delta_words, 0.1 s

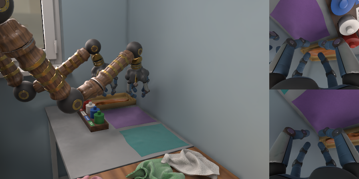R 39 411 1274, 13 91 38, -67 -20 71, 45, tips 0 -32 179, 32 0 179, 0 32 179, -32 0 179. L -137 412 1287, 26 93 26, -70 37 -61, 45, tips 0 32 179, 32 0 179, 0 -32 179, -32 0 179. Base. Camera 1341, 1 30 96, 100 -3 0

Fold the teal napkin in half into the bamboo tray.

R right 10 down 2 near 29 tipnear 1 cw 4 tipleft 1 open 1t500501500i500500500m500501500r501500500 L right 12 down 2 near 14 cw 4 close 1t500499500i500500500m500500500r500500500 B500500500
